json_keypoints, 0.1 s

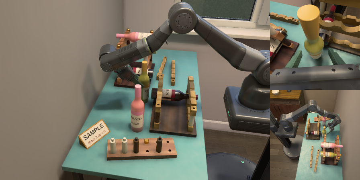R 618 -28 127, -60 -29 -74, -43 90 0, 80. Base. Camera 452 985 757, 15 -82 -55, -98 -19 1
{"arm": {"points": [690.3, 6.1, 216.5, 639.5, -73.5, 127.2, 596.1, 16.6, 127.6]}, "base": [0.0, 0.0, 0.000]}

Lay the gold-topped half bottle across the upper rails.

{"arm": {"points": [674.2, -2.4, 196.9, 623.4, -81.9, 107.5, 580.0, 8.2, 107.9]}, "base": [-0.1, 0.2, 0.000]}
